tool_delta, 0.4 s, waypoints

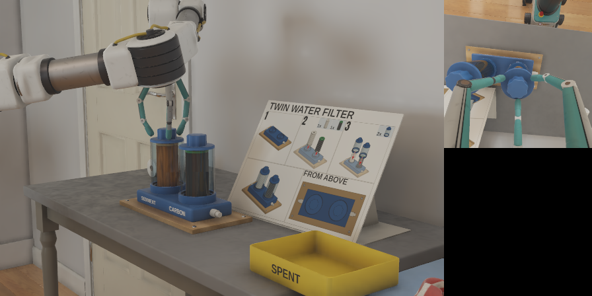R -141 250 1720, 0 100 0, -22 0 98, 67, tips 0 -40 200, 34 20 200, -34 20 200. Camera 444, 0 17 99, 100 1 0

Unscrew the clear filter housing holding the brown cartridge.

R498500501500500500484t500509500i493496500m507496500
